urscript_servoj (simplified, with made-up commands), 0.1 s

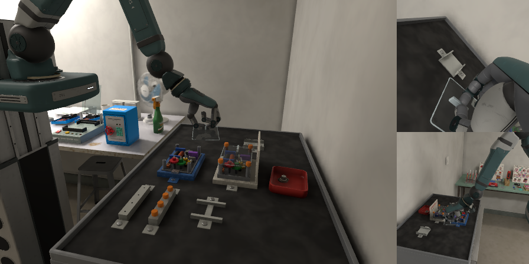R joints -6 34 125 -22 -3, 571 63 60, 10 -2 -99, 99 13 10, 0, tips 17 38 106, 19 53 108, 7 45 64. Torso joints 788. Base. Camera 711 -655 315, -21 92 -33, 97 23 1
servoj([-0.0965, 0.5870, 2.1863, -0.3783, -0.0437])
rq_move(255)
set_thumb([0.017, 0.038, 0.106])
set_index([0.019, 0.053, 0.108])
set_middle([0.007, 0.045, 0.064])
set_torso([0.788])
set_base([0.000, 0.000, 0.0000])

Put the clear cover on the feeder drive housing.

servoj([-0.0052, 0.5558, 2.2468, -0.4079, -0.0468])
set_thumb([0.020, 0.051, 0.098])
set_index([0.022, 0.040, 0.099])
set_middle([0.007, 0.045, 0.063])
set_base([0.000, 0.000, 0.0004])
